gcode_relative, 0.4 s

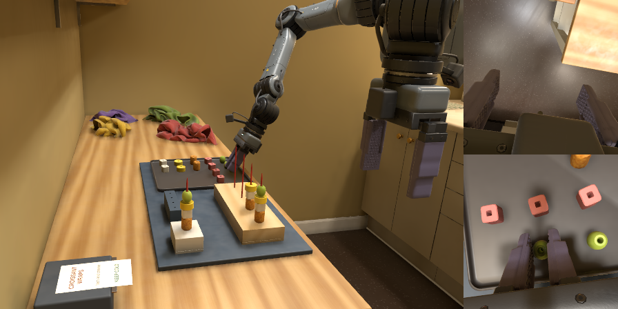R 396 -377 46, 50 0 -87, 0 -100 0, 20. L 390 372 293, 0 0 -100, 0 -100 0, 94. Base. Camera 746 806 471, -27 -92 -30, -96 27 4

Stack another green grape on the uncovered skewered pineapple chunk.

T1 G91 G1 X6.6 Y43.8 Z76.5 A0.1 B-0.1 C-0.3 S18.6
